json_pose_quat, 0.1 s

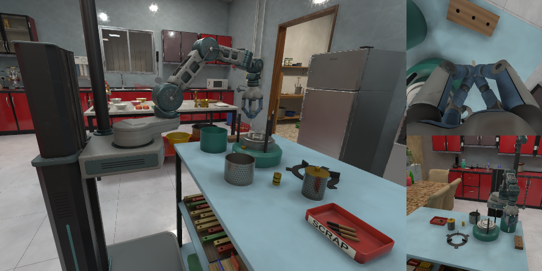R 686 143 175, 7 3 -100, 91 -41 6, 2, tips 0 -10 156, 11 0 156, 0 11 157, -10 0 157. Base. Camera 72 -758 374, 33 90 -29, 94 -34 2
{"arm": {"position": [0.686, 0.143, 0.175], "rotation": [0.009, 0.838, 0.544, 0.038], "gripper": 0.002, "thumb": [0.000, -0.010, 0.156], "index": [0.011, 0.000, 0.156], "middle": [0.000, 0.011, 0.157], "ring": [-0.010, 0.000, 0.157]}, "base": [0.000, 0.000, 0.000]}

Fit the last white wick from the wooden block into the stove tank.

{"arm": {"position": [0.675, 0.091, 0.200], "rotation": [0.007, 0.836, 0.547, 0.034], "gripper": 0.000, "thumb": [0.000, 0.002, 0.150], "index": [-0.008, 0.000, 0.145], "middle": [0.000, -0.008, 0.145], "ring": [0.009, 0.000, 0.145]}}
